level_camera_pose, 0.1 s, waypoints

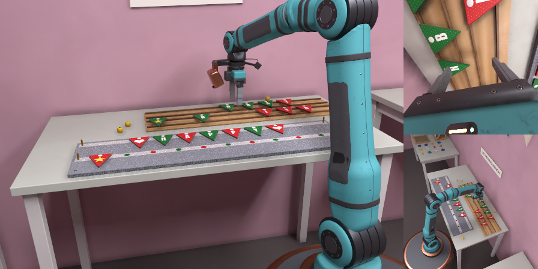R 125 431 1429, -1 100 -1, 19 -1 -98, 93. Camera 499, -1 38 93, 100 3 0
R531608607499600499519499402093

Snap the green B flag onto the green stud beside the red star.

R544608618500600500518500402093
